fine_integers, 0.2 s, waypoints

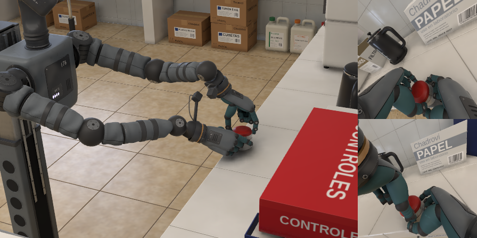R 637 184 25, 26 80 -54, 96 -29 3, 37, tips 16 11 124, 15 80 125, 6 45 63, -10 43 56, -22 42 51. L 637 195 55, 0 0 -100, -93 -36 0, 36, tips 16 -12 124, 15 -83 125, 6 -44 68, -10 -40 60, -21 -40 54. Camera 1196 -1332 952, -40 79 -46, 90 43 -5
63694,18419,2526,-18875,-14193,-10526,3716,1568,1070,12447,1495,8050,12506,602,4522,6295,-995,4282,5607,-2193,4173,5063,63686,19451,5531,-25893,17786,5,3594,1622,-1230,12419,1451,-8272,12530,611,-4375,6835,-966,-4019,6009,-2072,-3973,5444

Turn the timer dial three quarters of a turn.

63692,18362,2517,-18929,-14261,-10477,2159,1809,4174,11850,1813,5183,11850,604,4450,6274,-1011,4264,5598,-2157,4176,5053,63689,19438,5531,-17353,26170,44,2182,1626,-3109,12141,1676,-6213,12244,612,-4380,6339,-966,-4119,5709,-2111,-4076,5111
